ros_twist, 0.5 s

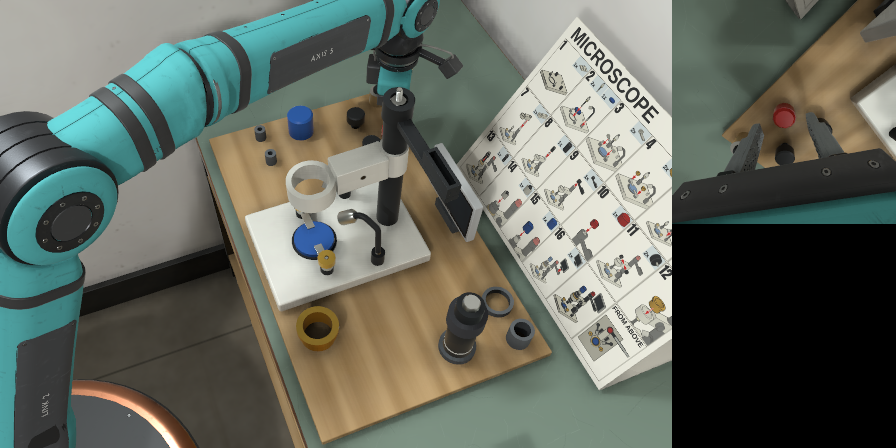R 688 479 62, 0 0 -100, -29 -96 0, 57. Camera 488 -284 864, 8 57 -82, 99 -14 -1

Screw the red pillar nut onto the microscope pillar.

twist: {linear: {x: 0.003, y: -0.001, z: -0.063}, angular: {x: 0.00, y: 0.00, z: 0.00}}
gripper: {position: 0.045}
